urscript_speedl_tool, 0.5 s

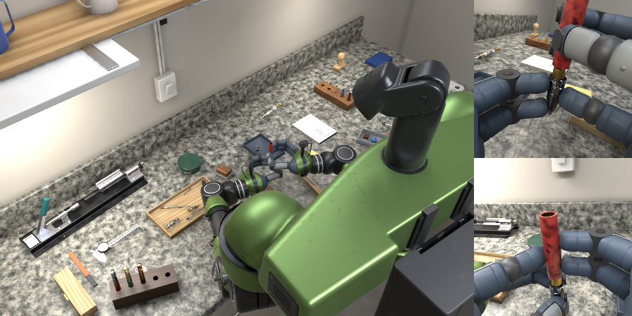R 91 1044 1113, -88 0 48, 48 0 88, 9, tips 0 -13 129, 12 13 130, -12 13 130. L 104 1091 1116, 54 -1 84, 84 -11 -54, 6, tips 0 12 129, 12 -11 130, -12 -10 130. Base. Camera 1206, 0 70 72, 100 1 0

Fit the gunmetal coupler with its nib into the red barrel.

speedl(in_tool([0.000, 0.000, 0.000, 0.00, 0.00, 0.00]), a=5) # right
rq_move(255) # right
set_thumb([0.000, 0.000, 0.000]) # right
set_index([0.000, 0.000, 0.000]) # right
set_middle([0.000, 0.000, 0.000]) # right
speedl(in_tool([0.007, 0.001, 0.000, 0.00, 0.00, 0.00]), a=5) # left
rq_move(255) # left
set_thumb([0.000, 0.000, 0.000]) # left
set_index([0.000, 0.000, 0.000]) # left
set_middle([0.000, 0.000, 0.000]) # left
set_base([0.000, 0.000, 0.000])
